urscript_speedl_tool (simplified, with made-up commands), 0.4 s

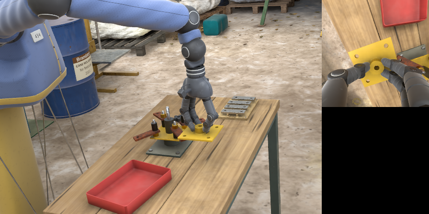R 52 660 1429, -1 100 1, -67 -1 74, 24, tips 0 -23 176, 15 24 178, -15 24 178. Base. Camera 816, -5 37 93, 99 12 0

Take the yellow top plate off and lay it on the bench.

speedl(in_tool([0.019, -0.090, 0.203, 0.00, 0.00, 0.00]), a=5)
rq_move(239)
set_thumb([0.000, 0.000, 0.000])
set_index([0.000, 0.000, 0.000])
set_middle([0.000, 0.000, 0.000])
set_base([0.000, 0.000, 0.000])
